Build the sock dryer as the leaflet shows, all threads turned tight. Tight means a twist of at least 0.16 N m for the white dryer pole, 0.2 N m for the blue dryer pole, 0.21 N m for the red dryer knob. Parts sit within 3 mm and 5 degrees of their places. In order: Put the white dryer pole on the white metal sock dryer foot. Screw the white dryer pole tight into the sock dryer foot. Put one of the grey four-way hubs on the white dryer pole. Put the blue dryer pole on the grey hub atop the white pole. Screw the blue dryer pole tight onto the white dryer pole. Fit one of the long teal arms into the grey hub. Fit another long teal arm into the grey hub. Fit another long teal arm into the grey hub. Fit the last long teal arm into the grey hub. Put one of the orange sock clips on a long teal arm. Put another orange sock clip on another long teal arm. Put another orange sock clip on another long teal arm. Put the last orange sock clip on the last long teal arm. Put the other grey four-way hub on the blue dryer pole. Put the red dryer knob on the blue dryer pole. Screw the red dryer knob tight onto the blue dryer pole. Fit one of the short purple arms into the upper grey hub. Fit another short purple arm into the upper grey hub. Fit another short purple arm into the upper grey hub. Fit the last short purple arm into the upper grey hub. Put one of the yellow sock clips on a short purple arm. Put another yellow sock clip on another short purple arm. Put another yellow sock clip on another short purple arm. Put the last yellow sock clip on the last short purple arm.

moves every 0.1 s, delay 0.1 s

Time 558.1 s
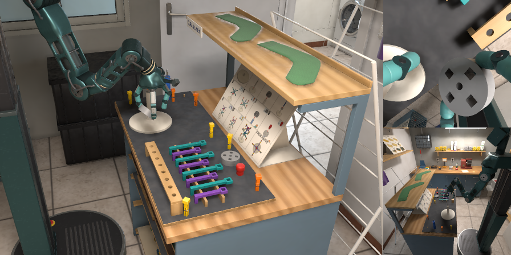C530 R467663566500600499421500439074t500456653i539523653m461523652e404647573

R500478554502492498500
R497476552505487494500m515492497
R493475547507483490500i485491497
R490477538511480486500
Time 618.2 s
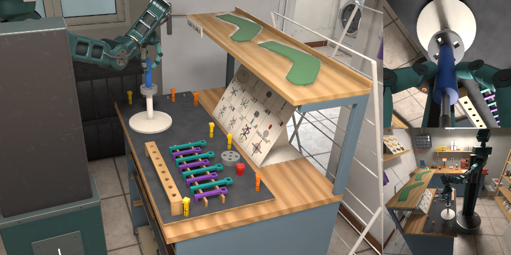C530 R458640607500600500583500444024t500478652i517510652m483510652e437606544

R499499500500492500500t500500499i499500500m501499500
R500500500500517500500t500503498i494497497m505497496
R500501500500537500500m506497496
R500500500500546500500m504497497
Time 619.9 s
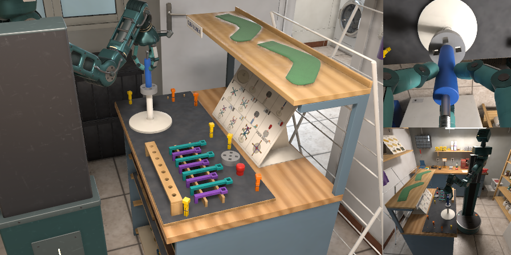C530 R458640607500600501475501403022t500480651i516509651m484509652e428619541

R501500500500463500500
R500500500500454500500
R500500499500452500500
R500500499500452500500
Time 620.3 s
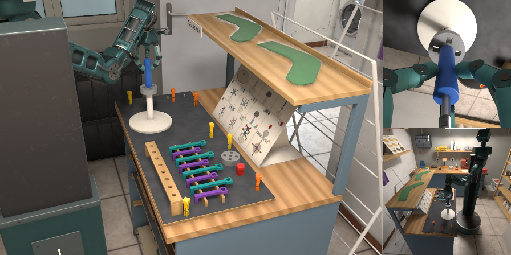C530 R458640607500600500518500402024t500479652i517510652m483510652e432616541

R500500500500452500500
R500500500500452500500
R500500500501455500500t500498501i501501501m502499501
R500499500501471500500t500501500i498499499m503499499
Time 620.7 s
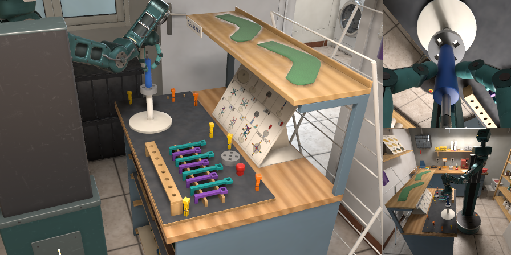C530 R458640607500600500582500443024t500478652i517510652m483510652e438603545

R500499500500492500500t500505498i494496497m506496497
R500500500500517500500t500508497i489494495m510494494
R500500500500537500500t500506498i492495496m507496496
R500499500500547500500m507496496
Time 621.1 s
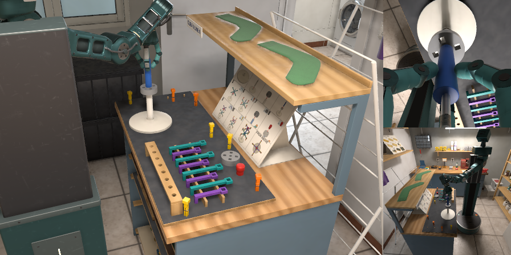C530 R458640607500600501582500443020t500480651i515509651m485509651e438607544

R499499500500548500500m508495496
R500499500500548500500t500506497i492495496
R500499500500548500500
R500499500500548500500
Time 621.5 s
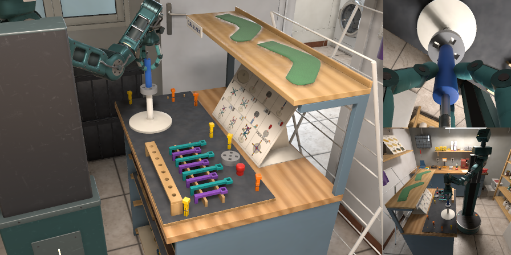C530 R458640607500600500534500406020t500480652i515509651m485509651e433614541

R500499501500545500500t500505498i494497497m507496497
R500499501500528500500t500502500i498499499m502499499
R501499500500508500500t500499500i501500500m499500500
R501500500500483500500
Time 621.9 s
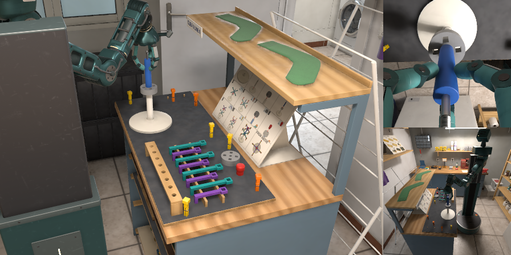C530 R458640607500600500475500403022t500480652i516509651m484509652e428619541

R501500500500463499500
R500500500500454499500
R500500499500452500500
R500500499500452501500
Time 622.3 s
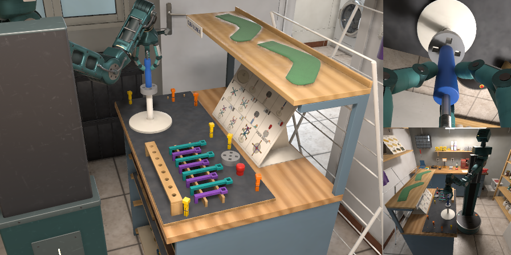C530 R458640607501600500526500404024t500479651i517510651m483510652e433614541

R500500500500452501500
R500500500500452500500
R500500500501455500500t500498501i502501501m502499500
R500500500501471500500t500501500i498499500m502499499
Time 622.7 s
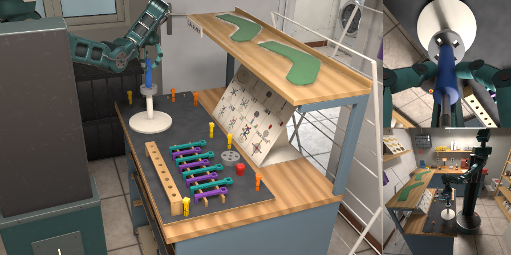C530 R458640607500600500577500437024t500478651i517510651m483510652e437606544

R500499500500491500500t500504498i494497497m506496497
R500500500499517500500t500508497i490494495m510494495
R500500500500537500500t500504498i494496497m506497497
R499499500500547500500t500503499
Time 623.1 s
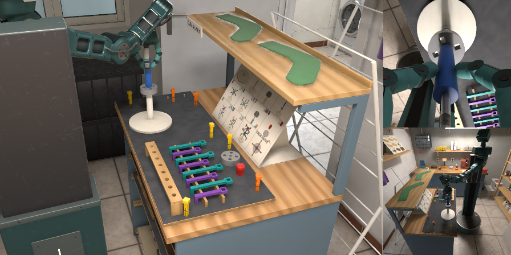C530 R458640607500600500586500450021t500479651i516509651m485509651e438603545

R499499500500548500500
R500500501500548500500t500504499m506496497
R500500501500548500500t500505498i493496497m508495496
R500499500500548500500t500506497i492496496
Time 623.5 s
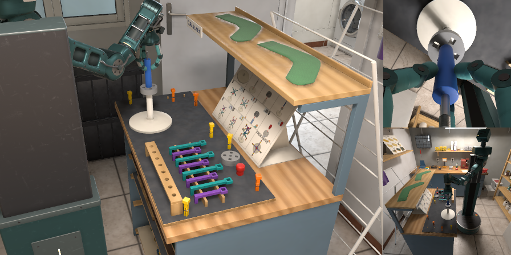C530 R458640607500600500526500403021t500479651i516509651m485509651e432616541

R500499500500544500500t500504498i494497497m507496496
R500499501500529500500t500501500i498499499m502499499
R500499501500509500500t500499500i501500500m499500500
R501500500500483499500
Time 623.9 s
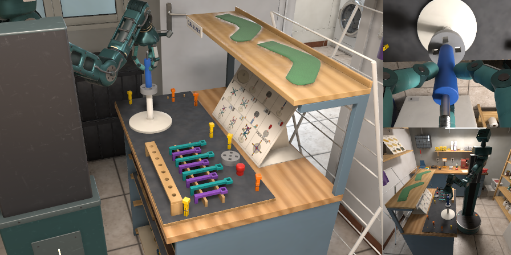C530 R458640607500600500475500403022t500479651i516509651m484509652e428619541

R501500500500463499500
R500500500500454500500
R500500500500452500500
R500500500500451500500m502499499
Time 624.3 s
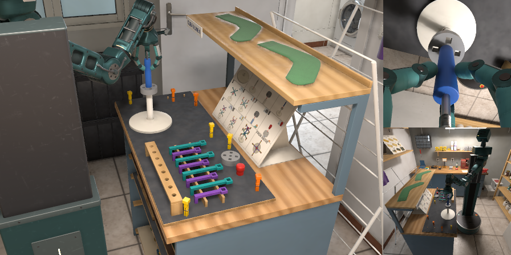C530 R458640607501600500518500402024t500478651i517510651m483510652e431616541

R500500500500452500500
R500500500500452501500
R500500500500455501500t500500501i502501501m499501501
R500499500501471500500t500498501i501501501
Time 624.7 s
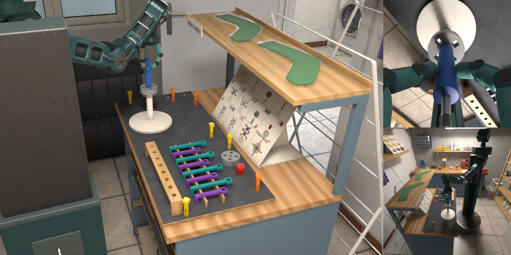C530 R458640607500600500582500443023t500478651i517510651m484509651e438603545

R500500500501492500500t500501500i497498499m503498499
R500500500500517500500t500506498i491495496m508495496
R500500500499537500500t500508497i489494495m511494495
R499500500500546500500
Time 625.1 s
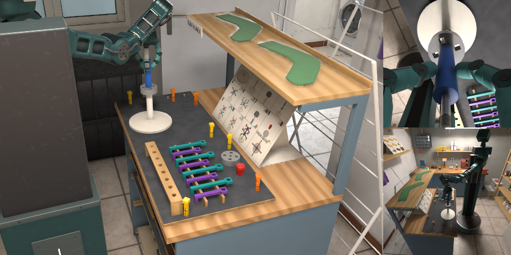C530 R458640607500600501582500443021t500479651i515509651m484509651e438606544

R499499500500548500500
R499499500500548500500
R499500500500548500500
R500499500500548500500
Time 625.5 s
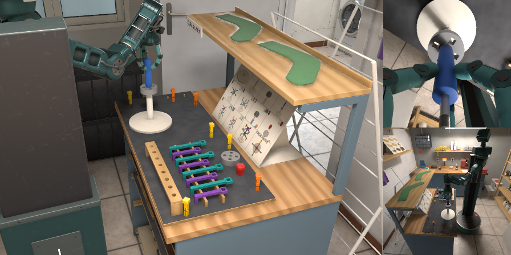C530 R458640607500600500526500403020t500480651i515509651m485509651e432616541

R500499501500545500500
R500499501501529500500
hold
hold
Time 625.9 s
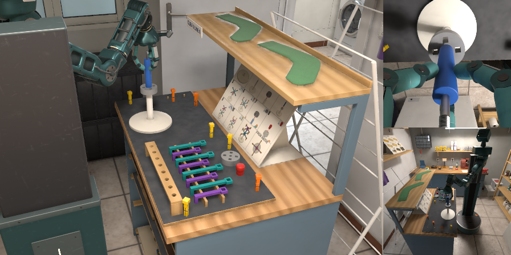C530 R458640607500600501475501403020t500480651i515509651m485509652e427619540

hold
R500499501499500500500t500503499i496498498m505497498
R500500501499497500500t500499500i499500500m501500500
R501500500500481500500i501500500m499500500
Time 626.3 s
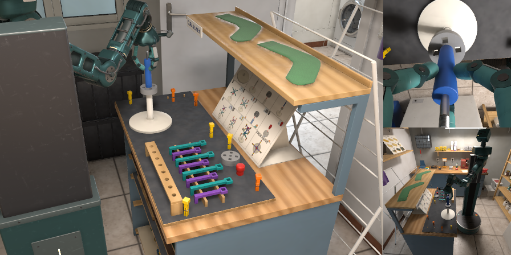C530 R458640607500600501474501403020t500480651i515509651m484509652e427619541

R501500500500463500500
R501500500500453500500
R500500500500451500500
R500500500500452500500
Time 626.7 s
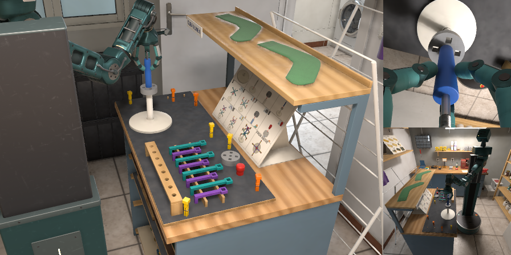C530 R458640607501600500518500402024t500478651i516510652m483510652e432616541

R500500500500452500500
R500500500500452500500m502499499
R500500500500455500500t500498501i501501501m502499500
R500499500500471500500t500501500i498499499m502499499
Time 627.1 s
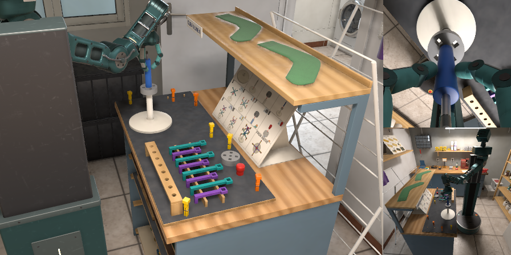C530 R458640607501600501582500443023t500478651i517510652m483510652e438603545

R499499500500492500500t500504498i494496497m506497497
R500500500500517500500t500508497i490494495m510494495
R500500500500537500500t500505498i492495496m508496496
R500499500500547500500
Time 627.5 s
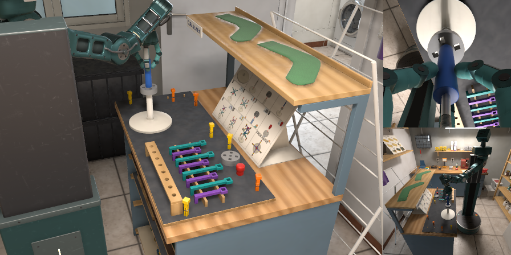C530 R458640607501600500586500449021t500479651i516509651m485509651e438603545

R499499500500548500500t500505498m508495496
R499499500501548500500t500506498i492495496m509495496
R500499500501548500500
R500499500500548500500
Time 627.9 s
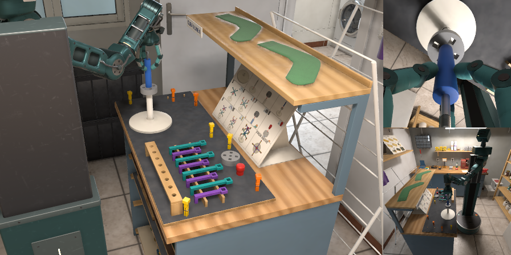C530 R458640607500600500534500406021t500479651i515509651m485509651e433615541

R500499501500545500500
R500499501501528500500
hold
R501499500500501500500
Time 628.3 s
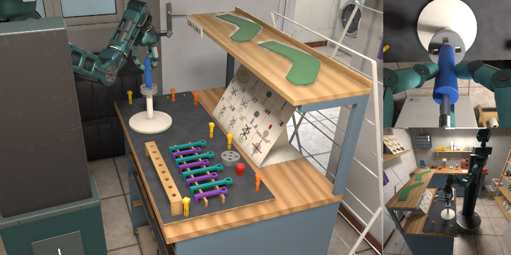C530 R458640607500600501475501403020t500480651i515509651m485509652e427619540

hold
Rt500504498i494497497m507496496
R501500500499500500500t500501499i498499499m503499499
R501500500500498500500t500499500i501500500m499500500
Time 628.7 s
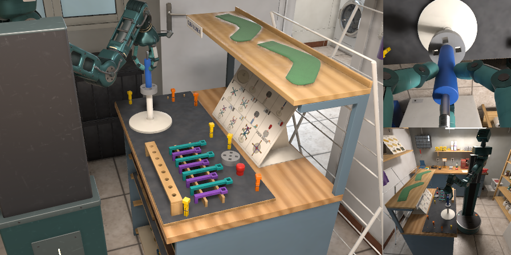C530 R458640607500600501474501403021t500479651i516509651m484509652e427619541

R500500500500481500500
R500500500499462500500
R501500500499453500500
R501500500500452500500
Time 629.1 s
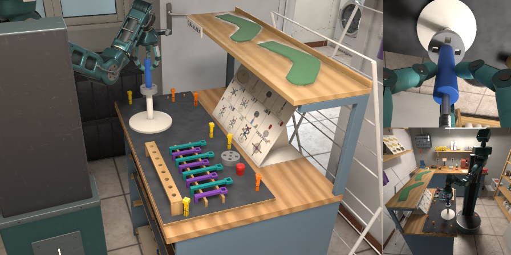C530 R458640607501600500518500402024t500479651i517510652m483510652e432616541

R500500500500452500500
R500500500500452500500
R500500500500452500500m501499499
R500500500500456500500t500498501i502501501m502499500
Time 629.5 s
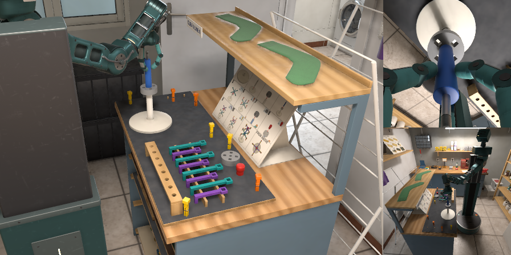C530 R458640607501600500572499430024t500478651i517510651m483510652e436609543

R500499500501472500500m503498501
R500499500501489500500
R500500500500497500500t500502499i498499499m502499499
R500500500500502500500t500507497i491495496m508495495
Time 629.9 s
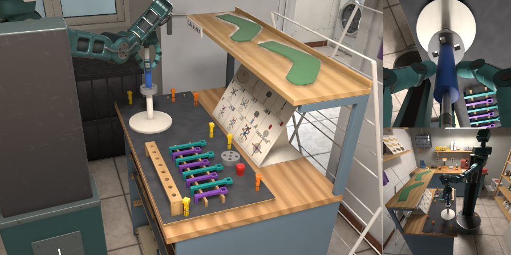C530 R458640607501600501591500459025t500477652i518510652m484509653e439602546

R500500501500520500500t500512495i485491492m514492491
R500500501500538500500t500510496
R499500500500546500500t500507497i491495495m510494494
R500499500500548500500t500508497i489494495m511493494
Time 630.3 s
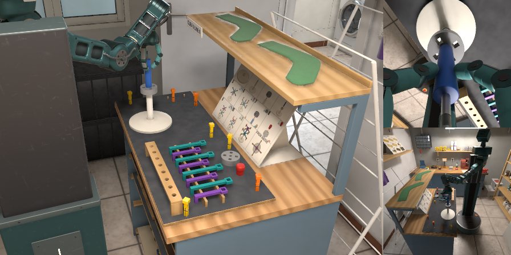C530 R458640607501600500571500430020t500480651i515509651m486508652e437607544

R500499501500548501500t500507498i491495496m510494495
R500500501501548501500t500507497i490494495m510494494
R500500501501548500500i491495495
R501500501500545500500t500508496i489494494m512493493
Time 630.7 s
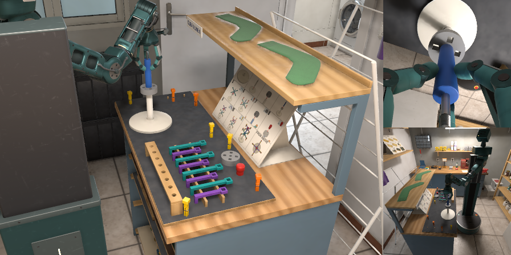C530 R458640607500600501500501400020t500480651i515509651m485509652e430618540

R500499501500529500500t500510496i488493494m514492492
Rt500511495i487493493m515491491
Ri487493493
Rm515491491
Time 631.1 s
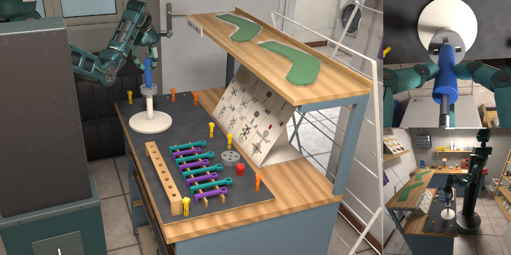C530 R458640607500600501475501403019t500480651i515509651m485509651e427619541

R500500500500500500500i487493493
hold
hold
hold
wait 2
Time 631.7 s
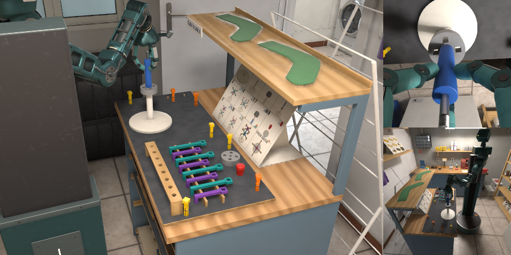C530 R458640607500600501475501403021t500479651i515509651m485509652e427619540

hold
hold
Ri487494493m514491492
Rt500505498i494497497m507496497
Rt500499500i500500501m500500501
Ri501500500m499500500
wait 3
R500500500500497500500
R500500500499483500500m502499499
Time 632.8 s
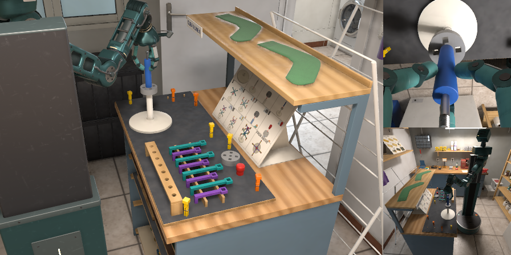C530 R458640607500600501476501403023t500479651i516509651m483510652e428619540

R501500500499468499500
R501500501500461499500i498499499m502499499
R501500500501462500500t500501500m504498499
R500499500500476501500t500509496i488493494m513492493
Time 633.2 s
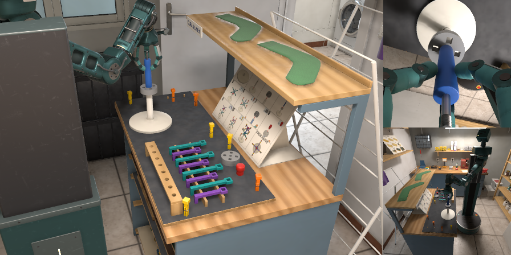C530 R458640607501600500526500404023t500479651i516509651m484509652e432616541

R500499500500491500500t500517492i479488487m522487486
R500500501500498500500t500519491i477487485m524486484
Rt500512494i484491491m517490490
Rt500513494i483490490m519489489
